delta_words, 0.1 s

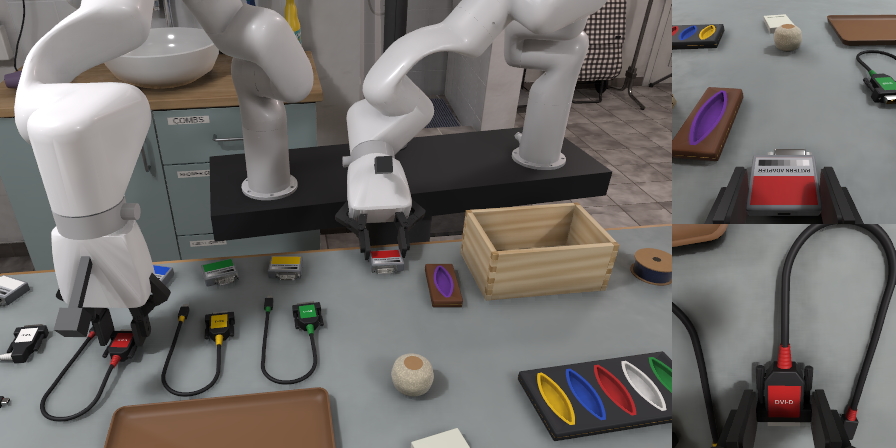R -277 475 529, 0 100 -2, -100 0 4, 38. L 70 488 729, 7 44 -90, -100 0 -8, 49. Camera 515, -1 53 85, 100 1 0

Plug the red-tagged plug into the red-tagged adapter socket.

R right 3 up 39 away 1 tipaway 0 close 38 L right 0 close 9
